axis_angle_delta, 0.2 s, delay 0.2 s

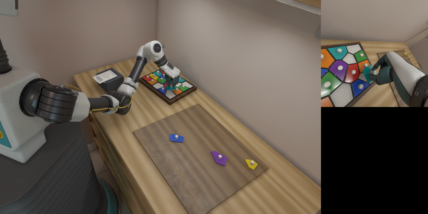R 595 -392 84, 0 0 -100, 11 -99 0, 3, tips 15 33 125, 16 57 126, 7 44 68, -10 41 61, -21 41 55. Base. Camera -301 -638 772, 70 24 -68, 36 -93 4

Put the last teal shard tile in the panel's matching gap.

position: 2.9 8.2 -1.0; rotation: -0.03 0.04 1.00 5.9; gripper: 0.0; thumb: 0.1 0.5 -0.1; index: 0.1 -0.5 -0.2; middle: 0.0 0.0 0.0; ring: 0.0 0.0 0.0; little: 0.0 0.0 0.0
base: 0.0 0.0 0.0
